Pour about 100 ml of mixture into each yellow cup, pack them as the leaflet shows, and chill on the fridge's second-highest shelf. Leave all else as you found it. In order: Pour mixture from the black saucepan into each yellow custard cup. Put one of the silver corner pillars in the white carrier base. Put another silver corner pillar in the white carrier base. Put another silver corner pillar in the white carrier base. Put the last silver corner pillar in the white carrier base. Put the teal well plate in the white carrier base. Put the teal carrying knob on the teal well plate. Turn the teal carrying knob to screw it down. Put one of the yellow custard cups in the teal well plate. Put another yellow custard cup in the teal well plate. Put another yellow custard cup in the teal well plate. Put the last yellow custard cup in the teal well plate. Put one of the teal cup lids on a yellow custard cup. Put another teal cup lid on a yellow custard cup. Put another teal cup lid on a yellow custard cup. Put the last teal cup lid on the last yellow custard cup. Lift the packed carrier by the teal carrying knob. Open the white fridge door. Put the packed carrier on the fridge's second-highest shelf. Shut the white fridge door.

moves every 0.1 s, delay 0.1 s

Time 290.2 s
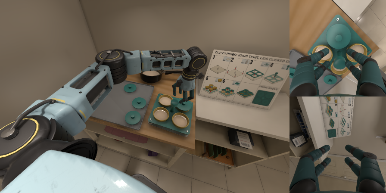C548 R636594272543520588509402518036t519474631i519526631m481526631r481474631e571603162 L546610348500600501535501406040t519528631i519472631m481472631r481527631e470554332 E532549

L430503490499518501500
L430504489499518501500e433499498
L430504489499519502500e433499492
L430504489499519501500e435496487
L429506489499519501500
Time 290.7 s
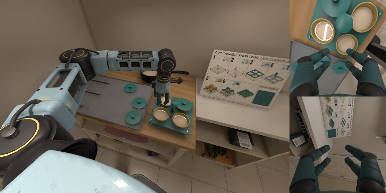C548 R636594272543520588509402518036t519474631i519526631m481526631r481474631e571603162 L515611343501600501507501400040t519528631i519472631m481472631r481528631e436554332 E532549

L430509488499519501500
L436513489499518501500
L444518490499516502500
L454522492499513501500
L463524493499510501500
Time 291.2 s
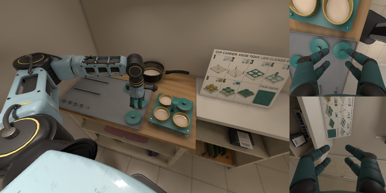C548 R636593272543520588509402518036t519474631i519526631m481526631r481474631e572603162 L489615339501600501481501402040t519528631i519472631m481472631r481528631e413554320 E532549

L474520495499507501500
L483514496500505501500
L491507497
hold
hold
